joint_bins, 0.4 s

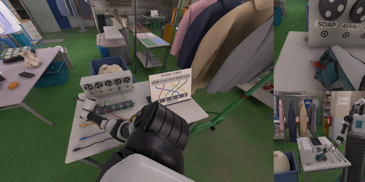R joints 25 8 61 -25 -55 92, 599 -374 827, 42 14 -89, 26 -97 -3, 2, tips 18 34 106, 18 57 109, 6 45 63, -11 43 55, -22 42 51. Torso joints 408. Base. Head -67 45. Camera 28 -79 1514, 27 -65 -71, -92 -39 1

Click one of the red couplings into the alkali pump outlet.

127 129 129 129 129 129 0 128 122 132 127 133 132 128 127 128 128 128 128 128 128 128 128 128 128 128 128 128
